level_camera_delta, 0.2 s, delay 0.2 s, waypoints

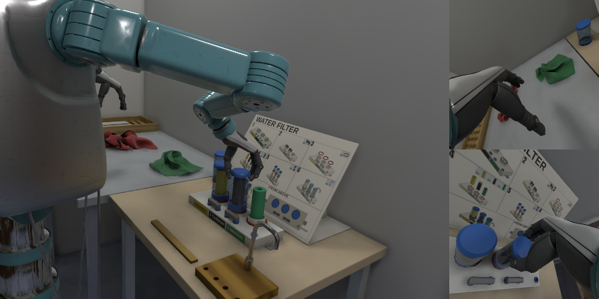R 71 343 936, -1 100 1, 99 0 17, 46, tips 15 14 124, 21 76 125, 4 76 125. L -394 234 1243, 0 100 0, -55 0 -84, 96, tips 15 12 123, 21 -106 124, 4 -106 125. Base. Camera 480, 2 28 96, 100 -7 0

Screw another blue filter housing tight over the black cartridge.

R501499498499556500485t504540488i499473492m501484495 L500500500500500500500 B500500500
